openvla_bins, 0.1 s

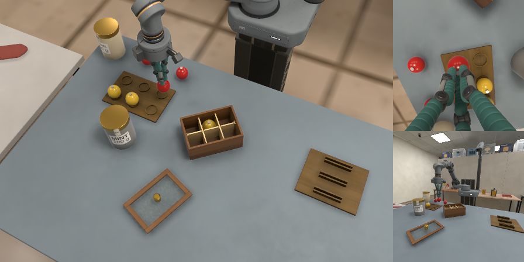R -116 -176 1294, 5 52 85, 8 85 -52, 8. Base. Camera 1142, -5 -51 -86

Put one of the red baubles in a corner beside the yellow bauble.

138 137 114 127 121 118 12 128 128 128
